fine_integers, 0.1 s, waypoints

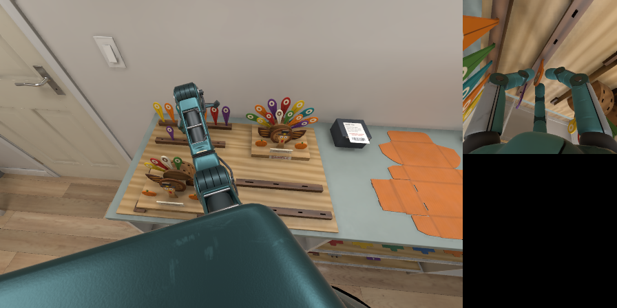R 53 623 100, -14 8 -99, -37 -93 -3, 22, tips 0 -19 152, 17 10 152, -17 10 152. Base. Head 73 54. Camera 51 71 657, 17 57 -80, 96 -29 0
5306,62275,10002,-30215,5754,2419,2207,0,-1940,15232,1686,973,15233,-1657,957,15214,0,0,0,12803,9351

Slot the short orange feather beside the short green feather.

5312,62265,9802,-30215,5751,2420,1226,0,-1346,15234,1289,775,15232,-1260,758,15214,19,-1,0,12769,9351
